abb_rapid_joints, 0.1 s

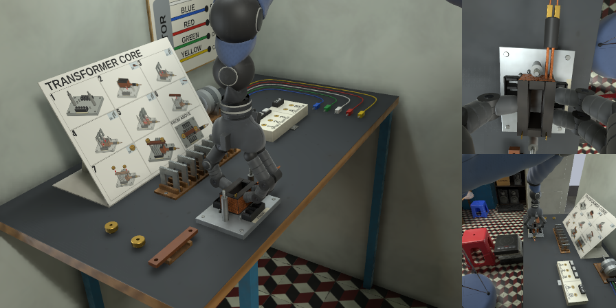R joints -26 116 8 130 -60 6 17, 502 -504 866, -1 1 -100, -53 85 2, 39, tips 0 -35 159, 15 26 160, -15 26 159. Torso joints 620. Camera 834 261 1390, -34 -82 -46, -92 40 -5
MoveAbsJ [-25.7,116.3,7.7,130.2,-59.8,6.3,17.2], vmax, fine, tool0;
g_MoveTo 39.0;
Set_thumb [0.0,-35.3,159.4];
Set_index [15.2,26.2,159.5];
Set_middle [-15.2,26.3,159.2];
Set_torso [620.5];

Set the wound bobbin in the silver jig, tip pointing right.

MoveAbsJ [-26.2,116.4,7.8,130.2,-59.6,5.6,17.2], vmax, fine, tool0;
g_MoveTo 24.6;
Set_thumb [0.0,-28.2,156.6];
Set_index [15.2,20.2,157.3];
Set_middle [-15.2,20.7,156.7];
